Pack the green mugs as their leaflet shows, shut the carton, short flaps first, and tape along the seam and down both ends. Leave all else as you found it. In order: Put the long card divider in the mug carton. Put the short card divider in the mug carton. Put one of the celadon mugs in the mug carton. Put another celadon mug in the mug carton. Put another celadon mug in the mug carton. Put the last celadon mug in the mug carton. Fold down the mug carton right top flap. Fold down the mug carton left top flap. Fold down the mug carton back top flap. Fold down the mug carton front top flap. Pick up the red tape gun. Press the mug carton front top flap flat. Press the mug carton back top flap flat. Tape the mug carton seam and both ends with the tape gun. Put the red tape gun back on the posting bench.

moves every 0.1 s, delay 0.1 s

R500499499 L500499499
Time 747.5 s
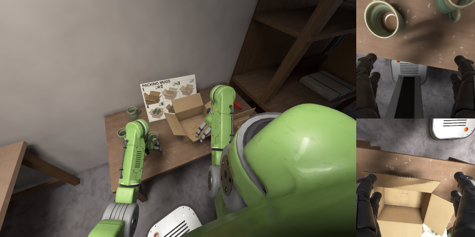C551 R542653353500600500415500447126t518426647i518574647m482574647r482426647e535616280 L457681332500600500585500553126t518574647i518426647m482426647r482574647e452638257 E468551

R501499506t500506500i500494500m500494500r500506500 L500492499
R502499519t500512500i500489500m500489500r500511500 L499480498
R502499527t500511500i500489500m500489500r500511500 L496473497
R501499528t500509499i500490499m500490499r500510499 L492472496
R500499527t500506500i500489500m500489500r500511500 L490472495500499500500
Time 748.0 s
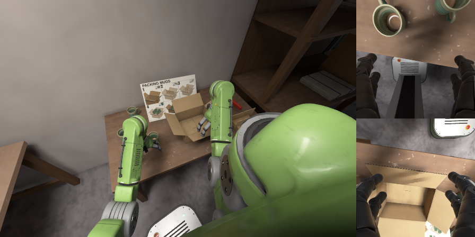C551 R543653361500600499415499448108t518438647i518562647m482562647r482438647e536615287 L456672331500600500585500552126t518574647i518426647m482426647r482574647e452637259 E468551

R499500525501499500500t500505500i500489500m500489500r500511500 L485473491500498500500
R494500522502494500500t500505500i500488500m500488500r500512500 L470477483500496500500
R489501519502486500500t500507500i500489500m500489500r500511500 L455483476500493500500
R484503514501475500500t500508500i500489500m500489500r500511500 L447491473499492500500
R481504509501467500500t500508500i500488500m500488500r500512500 L446497473499492500500
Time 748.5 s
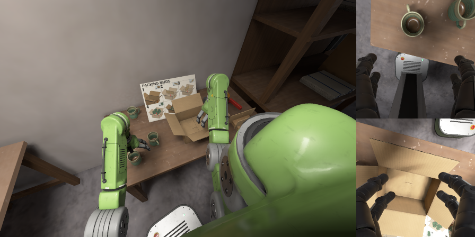C551 R540654374500600499423500436081t518448647i518545647m482545647r482455647e536614300 L441662324500600501581499559126t518574647i518426647m482426647r482574647e447628253 E468551

R479504505501463500500t500509500i500488500m500488500r500512500 L445499473500492500500
R477505503501462500500t500509500i500488500m500488500r500512500 L445500473500493501500
R476505502501463500500t500509500i500495500m500495500r500505500 L446499473500493501500
R475505501501463500500t500511500i500495500m500495500r500505500 L446499473500492501500
R475505501500463500500t500512500 L446499473500492501500
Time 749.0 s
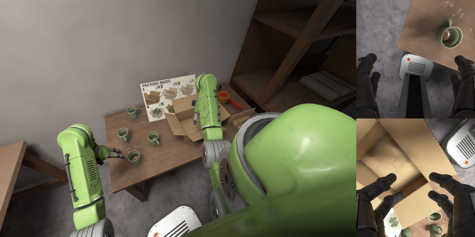C551 R529657377500600500480500402053t518462647i518531647m482531647r482469647e533613302 L413661310501600501572499569126t518574647i518426647m482426647r482574647e440626243 E468551

R475505501500463500500t500508498i500485496m500485496r500515496 L446500473499493501500
R475505502501463501500t500501500i500499500m500499500r500501500 L445500472499493501500
R476505502501464501500t500505499i500495499m500495499r500505499 L446499473500493501500
R477505501500466501500t500501501i500506502m500506502r500494502e493492503 L449499474500493501500
R480504501500470500500i500504501m500504501r500496501 L455499477500493501500
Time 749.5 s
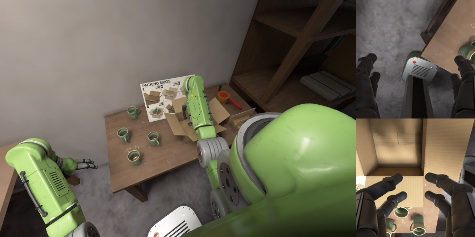C551 R516661379500600500546500411035t518473646i518524646m482524646r482476646e529612304 L384662296501600500562499578126t518574647i518426647m482426647r482574647e432625240 E468551

R488502500501482500500 L464499481500495501500
R497501499 L475499486500497501500
L488498493
L497498497500499501500
hold
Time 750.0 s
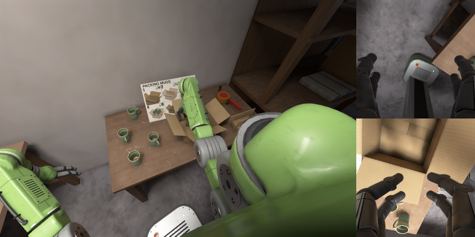C551 R511663379500600500564500423040t518472647i518528647m482528647r482472647e527611304 L370662289501600500557499582126t518574647i518426647m482426647r482574647e425624240 E468551

L501499500
hold
hold
R500499498
hold
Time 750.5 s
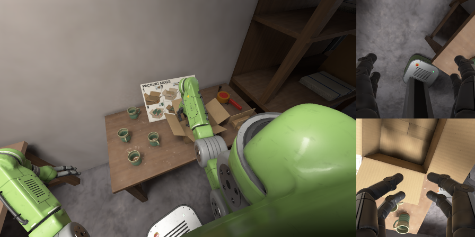C551 R511663379500600500564500423040t518472647i518528647m482528647r482472647e527611304 L370662289500600500556500583126t518574647i518426647m482426647r482574647e425624240 E468551

hold
R501499499
R501496499 L501497499
R500491499e500492502 L500492499e499492501
R500488499e500487501 L500488499e499488501
R501489499e500488501 L500489499e499489501
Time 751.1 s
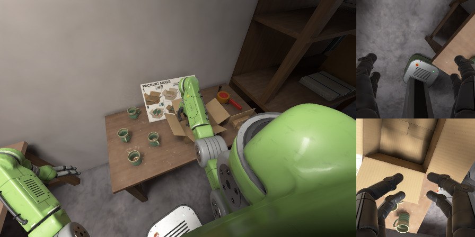C551 R511662379500600500564500423040t518472647i518528647m482528647r482472647e527610304 L370662289500600500556500583126t518574647i518426647m482426647r482574647e425624240 E468551

R501495498 L501495498
L501498499
hold
hold
hold
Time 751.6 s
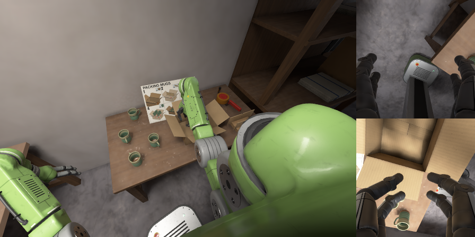C551 R511662379500600500564500423040t518472647i518528647m482528647r482472647e527610304 L370662289500600500556500583126t518574647i518426647m482426647r482574647e425624240 E468551

B500499499
B502494496
B505485492
B508474486
B510465481
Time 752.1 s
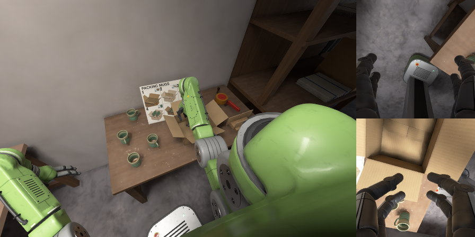C551 R512661380500600501564500423040t518472647i518528647m482528647r482472647e529610306 L371662290501600501556499583126t518574647i518426647m482426647r482574647e426624242 E468551

B512456476
B514449472
B516444469
B517441467
B517438466
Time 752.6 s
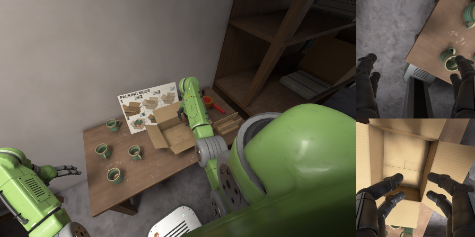C551 R512662379500600500564500423040t518472647i518528647m482528647r482472647e528610304 L371662289500600500556500583126t518574647i518426647m482426647r482574647e425624240 E468551

B517437465
B516438466
B516440466
B515444469
B514450472
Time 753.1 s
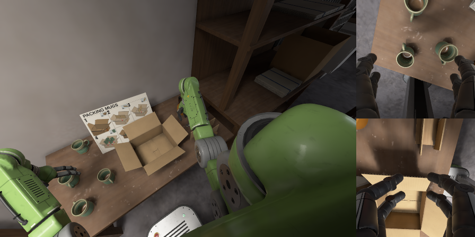C551 R511662378500600500564500423040t518472647i518528647m482528647r482472647e527610303 L370662289500600500556500583126t518574647i518426647m482426647r482574647e425624240 E468551

B512457477
B510466481
B508475486
B505485491
B502494496
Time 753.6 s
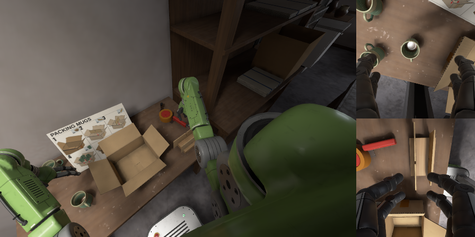C551 R511662378500600500564500423040t518472647i518528647m482528647r482472647e526610302 L369662288500600500556500583126t518574647i518426647m482426647r482574647e423624239 E468551

hold
hold
hold
hold
hold
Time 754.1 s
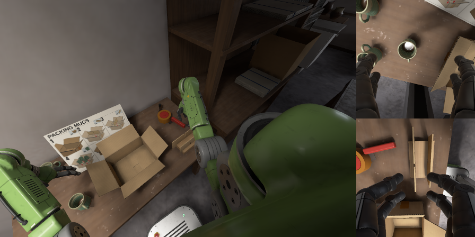C551 R512662379500600500564500423040t518472647i518528647m482528647r482472647e528610304 L371662289500600500556499583126t518574647i518426647m482426647r482574647e425624241 E468551

E503500
E521500
E551501
E585502
E608503
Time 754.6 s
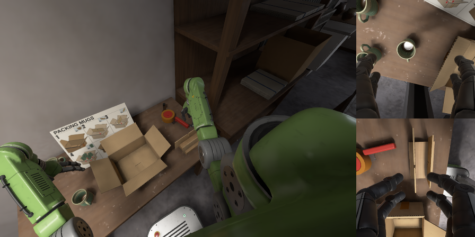C551 R522662377500600500558500419040t518472647i518528647m482528647r482472647e532610301 L375662298500600500562500578126t518574647i518426647m482426647r482574647e425624245 E472551

E613503
E598502
E566501
hold
hold
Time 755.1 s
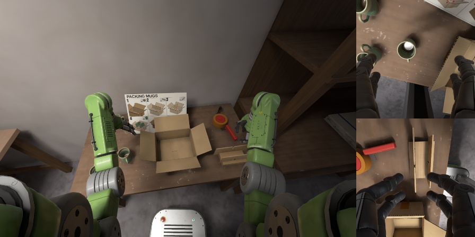C552 R591662347500600500510500400040t518472647i518528647m482528647r482472647e562610276 L424662352500600500593500537126t518574647i518426647m482426647r482574647e441624281 E502552

hold
hold
hold
hold
R500509500
R500520501
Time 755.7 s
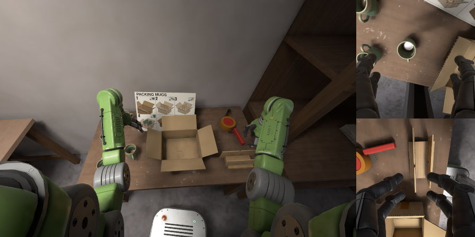C552 R596662342500600500505500400040t518472647i518528647m482528647r482472647e564610273 L429662355500600500595500532126t518574647i518426647m482426647r482574647e443624283 E505552

R500532501
R500538500
R500541498
R500540498
R500532499
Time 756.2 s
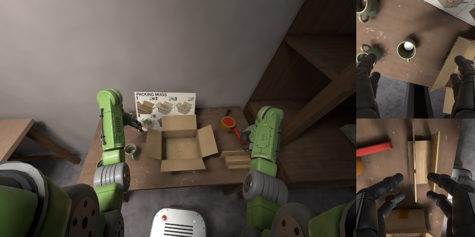C552 R596679343500600499505499400040t518472647i518528647m482528647r482472647e564617273 L429662355500600500595500532126t518574647i518426647m482426647r482574647e443624283 E505552

R500523499
R500512499
hold
hold
hold
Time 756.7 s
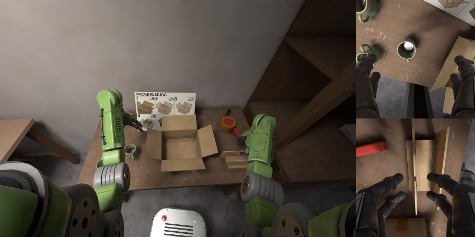C552 R596689343500600500505500400040t518472647i518528647m482528647r482472647e564622273 L429662355500600500595500532126t518574647i518426647m482426647r482574647e443624283 E505552

R499508499t500503500i500497500m500497500r500503500
R498517500t500505500i500495500m500495500r500505500
R498521500t500505500i500495500m500495500r500505500
R499521500t500505500i500495500m500495500r500505500
R499519499t500505500i500495500m500495500r500505500
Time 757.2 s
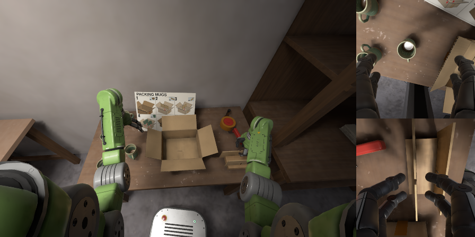C552 R596695343500600500505500400031t518477647i518524647m482524647r482476647e564624273 L429662355500600500595500532126t518574647i518426647m482426647r482574647e443624283 E505552

R500516498t500505500i500495500m500495500r500505500
R500509499t500505500i500495500m500495500r500505500
R500503499t500505500i500495500m500494500r500506500
Rt500505500i500494500m500494500r500506500
Rt500505500i500494500m500494500r500506500
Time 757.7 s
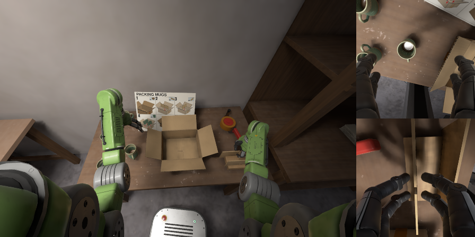C552 R595702343500600500505500400017t518484647i518517647m482517647r482483647e564626274 L429662355500600500595500532126t518574647i518426647m482426647r482574647e443624283 E505552

Rt500505500i500494500m500494500r500506500
Rt500505500i500494500m500494500r500506500
Rt500505500i500494500m500494500r500506500
Rt500505500i500494500m500494500r500506500
Rt500503498i500495497m500495497r500505497
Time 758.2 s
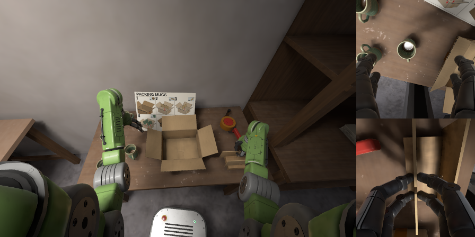C552 R595702343500600500505500400002t518491647i518509647m482509647r482491647e564626274 L429662355500600500595500532126t518574647i518426647m482426647r482574647e443624283 E505552

Rt500506497i500490495m500490495r500510495
Rt500509495i500486492m500485492r500514492
Rm500486493
Ri500487494
Rr500513494
R500497499m500487494
R500488499
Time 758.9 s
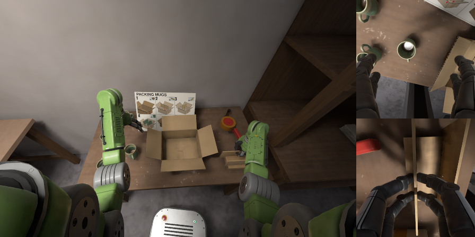C552 R595702343500600500505500400000t518492646i518507646m482508647r482493646e564626274 L429662355500600500595500532126t518574647i518426647m482426647r482574647e443624283 E505552

R500477499
R500468499
R499463498
R500453499
R499445499
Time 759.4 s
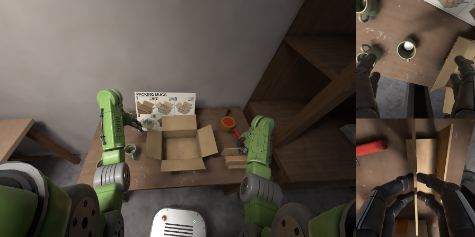C552 R595690343500600501505501400000t518492646i518508646m482508647r482493646e563622272 L429662355500600500595500532126t518574647i518426647m482426647r482574647e443624283 E505552

R499439499
R495440500
R479451502e495474503 Le500501501
R461466504
R447482505499499500500
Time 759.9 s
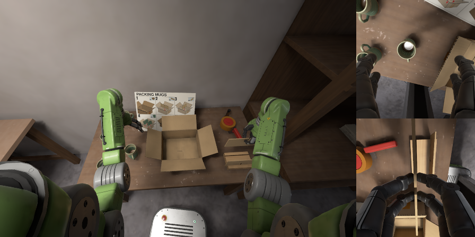C552 R592661344500600501505501400000t518492646i518508646m482508647r482493646e562611273 L429662355500600500595500532126t518574647i518426647m482426647r482574647e443624283 E505552

R440494505
R438499505
R437500506
R438500506
R438500505
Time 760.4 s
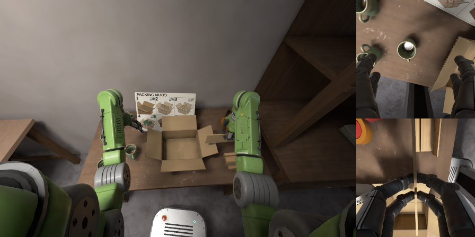C552 R562657347501600500506500400000t518492646i518508646m482508647r482493646e553611272 L429663355500600500595500532126t518574647i518426647m482426647r482574647e444625283 E505552

R438499506
R439499506
R438499506
R439500505
R440503505
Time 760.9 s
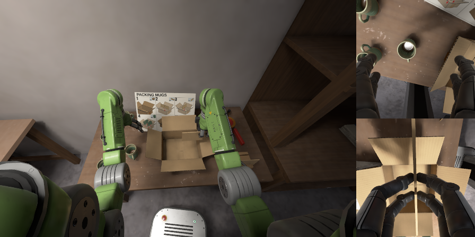C552 R529657351501600500506500400000t518492646i518508646m482508647r482493646e542612277 L429663355500600500595500532126t518574647i518426647m482426647r482574647e444625283 E505552

R443508505
R456520504
R472531502
R488533501
R497527500
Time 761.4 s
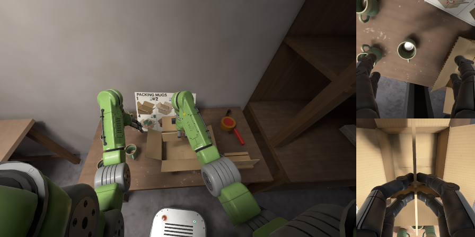C552 R504666353501600499506499400000t518492646i518507646m482508647r482493646e532615283 L430663355500600500595500532126t518574647i518426647m482426647r482574647e444625283 E505552

R502516499
hold
hold
hold
hold
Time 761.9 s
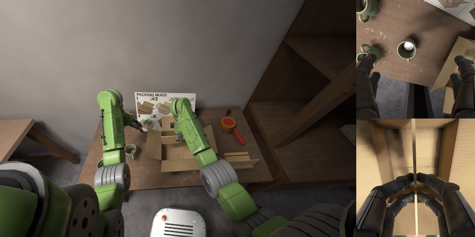C552 R502673354501600500506500400000t518492646i518508646m482508647r482493646e532619282 L429663355500600500595500532126t518574647i518426647m482426647r482574647e444625283 E505552

hold
hold
R502499499
hold
hold
hold
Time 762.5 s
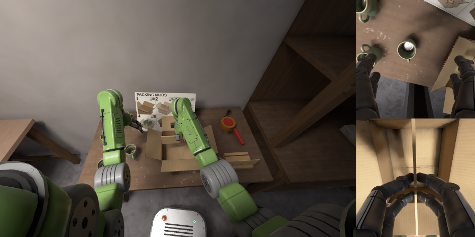C552 R503673354500600500506500400000t518492646i518508646m482508647r482493646e532619282 L429663355500600500595500532126t518574647i518426647m482426647r482574647e444625283 E505552

R501508499
R500517499
R500523499
R500526500
R501531499
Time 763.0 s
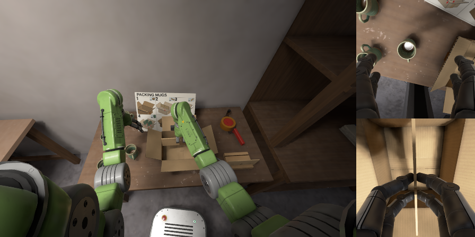C552 R503681354501600500506500400000t518492646i518508646m482508647r482493646e532621282 L429663355500600500595500532126t518574647i518426647m482426647r482574647e444625283 E505552

R501534499
R501533499
R501530499
R501523499
R501517498
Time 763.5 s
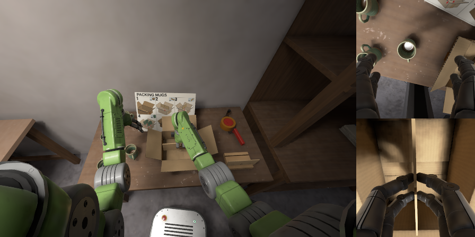C552 R503698354501600499506499400000t518492646i518508646m482508647r482493646e532626283 L429663355500600500595500532126t518574647i518426647m482426647r482574647e444625283 E505552

R501513499501500501500
R501513498
R501508499
hold
hold
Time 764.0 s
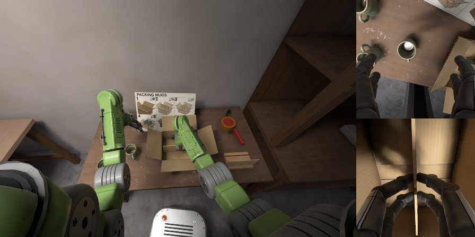C552 R502704354500600500506500400000t518493646i518508646m482508647r482493646e531627283 L429663355500600500595500532126t518574647i518426647m482426647r482574647e444625283 E505552

hold
Rt500496500i500502500m500502500r500498500
Rt500497499
Rt500497499i500502500m500502500r500498500
R501500498t500497500i500503500m500503500r500497500
Rt500499501
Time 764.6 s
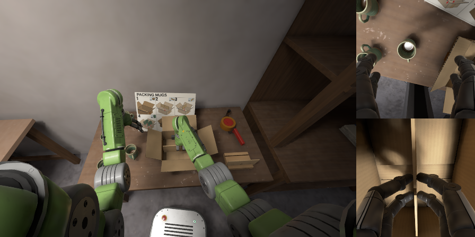C552 R503704354500600500506500400005t518489645i518510646m482510647r482490647e532628283 L429663355500600500595500532126t518574647i518426647m482426647r482574647e444625283 E505552

Ri500501500m500501500r500499500
hold
hold
hold
Rt500495500i500503500m500503500r500497500
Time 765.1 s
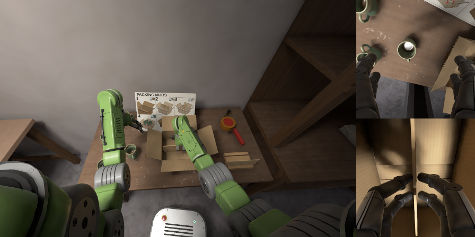C552 R503704354500600500506500400007t518488646i518511646m482511647r482489647e532628283 L429663355500600500595500532126t518574647i518426647m482426647r482574647e444625283 E505552

Rt500496500
R501499499t500495500
Rt500495500i500503500m500503500r500497500
Ri500503500m500503500r500497500
Rt500498500i500503500m500503500r500497500
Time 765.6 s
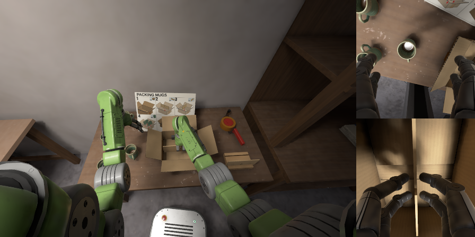C552 R503704354500600500506500400017t518482647i518515646m482515647r482485647e532628283 L429663355500600500595500532126t518574647i518426647m482426647r482574647e444625283 E505552

Ri500504500m500503500r500497500
Rm500503500r500497500
hold
Rm500502500
hold
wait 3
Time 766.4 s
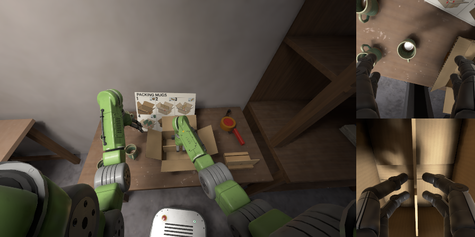C552 R503704354500600500506500400023t518480647i518519646m482520647r482481647e532628283 L429663355500600500595500532126t518574647i518426647m482426647r482574647e444625283 E505552

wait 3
R501487499t500495500i500506500m500505500r500495500
R501475499t500492500i500509500m500508500r500491500
R501466499
R501462499t500496500
R504453498m500502500
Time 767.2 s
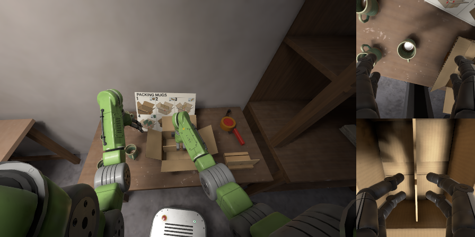C552 R503694354500600501506501400038t518473647i518527647m482527647r482473647e532626282 L429663355500600500595500532126t518574647i518426647m482426647r482574647e444625283 E505552

R511448496
R525450493
R540460489
R553476485
R559490483
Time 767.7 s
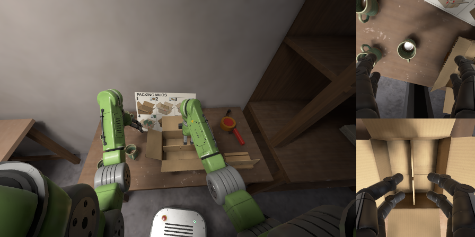C552 R515670351499600501506502400040t518472647i518528647m482528647r482472647e537621278 L430663355501600500595499532126t518574647i518426647m482426647r482574647e444625283 E505552

R562499483498500499500
R563502483
R563503484
R563503484
R563503485
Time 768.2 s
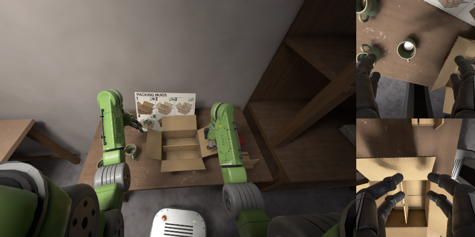C552 R547670342499600500506500400040t518472647i518528647m482528647r482472647e548622267 L429663355500600500595500532126t518574647i518426647m482426647r482574647e444625283 E505552

R563503485
R564502485
R563504483
R562508481
R557514480
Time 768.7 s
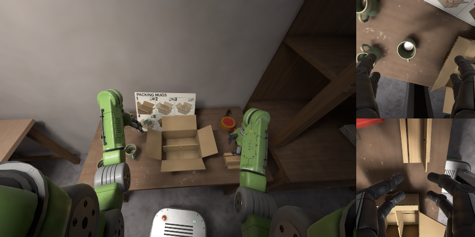C552 R579672335499600500506500400040t518472647i518528647m482528647r482472647e555622262 L429663355500600500595500532126t518574647i518426647m482426647r482574647e443625284 E505552

R545527484
R531538488
R516538492
R506530496
R501517498
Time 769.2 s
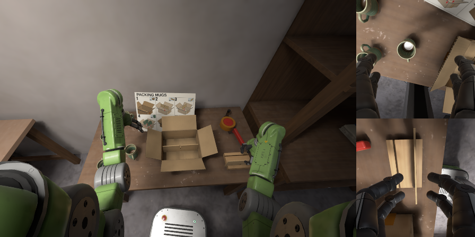C552 R596687328499600499506499400040t518472647i518528647m482528647r482472647e560626261 L429663355500600500595500532126t518574647i518426647m482426647r482574647e443625284 E505552

hold
R499500499
hold
hold
hold
hold
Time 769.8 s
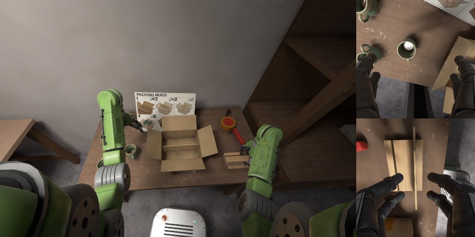C552 R597690328500600500506500400040t518472647i518528647m482528647r482472647e559628261 L429663355500600500595500532126t518574647i518426647m482426647r482574647e443625284 E505552

R499500499
hold
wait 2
R500508499t500505500i500495500m500495500r500505500
R500517499501501500500
R500521499t500505500i500495500m500495500r500505500
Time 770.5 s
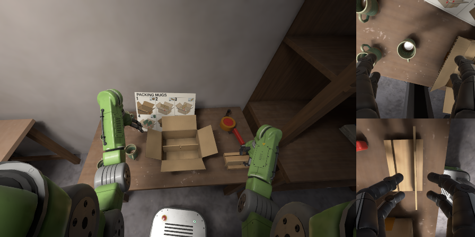C552 R596691328500600500506500400038t518473647i518527646m482527647r482473647e559628261 L429663355500600500595500532126t518574647i518426647m482426647r482574647e444625284 E505552

R501520499t500505500i500495500m500495500r500505500
R501519499t500505500i500495500m500495500r500505500
R500517499t500505500i500495500m500495500r500505500
R500509499t500505500i500495500m500495500r500505500
Rt500505500i500495500m500495500r500505500
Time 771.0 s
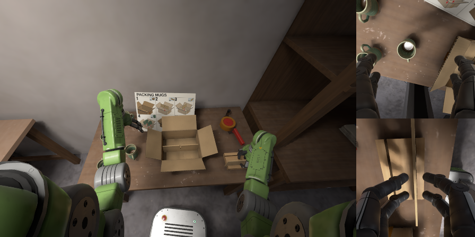C552 R597702328500600500505500400022t518482647i518519646m482519647r482480647e560632261 L429663355500600500595500532126t518574647i518426647m482426647r482574647e443625283 E505552

Rt500505500i500495500m500495500r500505500
Rt500505500i500495500m500495500r500505500
Rt500505500i500495500m500495500r500505500
Rt500505500i500495500m500495500r500505500
Rt500505500i500495500m500495500r500505500
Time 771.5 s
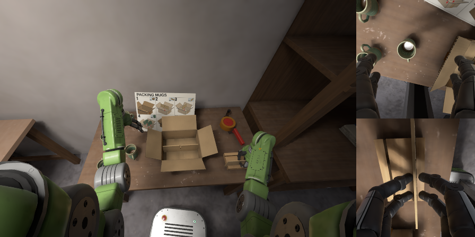C552 R597703328500600500505500400007t518490647i518512647m482512647r482488647e560632261 L429663355500600500595500532126t518574647i518426647m482426647r482574647e444625284 E505552

Rt500505500i500495500m500494500r500506500
R499500499t500500499i500499500m500499500r500506500
Rt500504497i500494497m500494497r500505497
Rt500508496i500489495m500489494r500509495
R500500499t500510495i500486493m500485492r500512493
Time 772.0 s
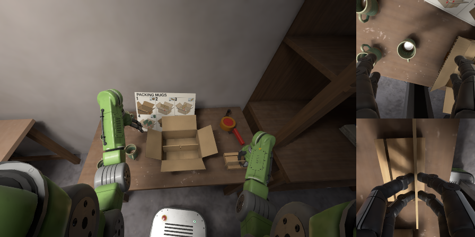C552 R596703328500600501505500400001t518492647i518509647m482509647r482493647e559632261 L429663355500600500595500532126t518574647i518426647m482426647r482574647e444625284 E505552

Rt500510496m500486494
Rm500487494
R500497499
R500488499t500509496
R500478499
